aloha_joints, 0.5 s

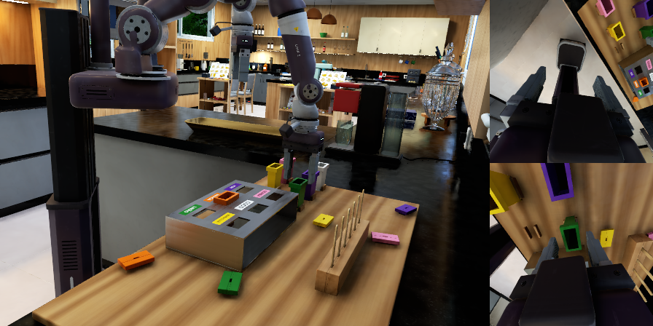R joints 12 53 13 95 0 19 -62, 456 -273 106, 0 0 -100, 77 -64 -1, 56. L joints -28 11 9 118 0 42 28, 348 39 337, 0 0 -100, 0 -100 0, 94. Torso joints 943. Base. Camera 93 -1193 404, 22 94 -27, 98 -21 6
[-0.481, 0.188, 0.159, 2.063, -0.002, 0.730, 0.482, 1.00, 0.209, 0.917, 0.234, 1.665, 0.006, 0.329, -1.089, 0.59, 0.943, 0.000, 0.000, 0.000]

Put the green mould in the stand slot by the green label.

[-0.481, 0.188, 0.160, 2.063, -0.002, 0.730, 0.482, 1.00, 0.210, 0.945, 0.242, 1.647, 0.007, 0.309, -1.091, 0.59, 0.943, 0.000, 0.000, 0.000]
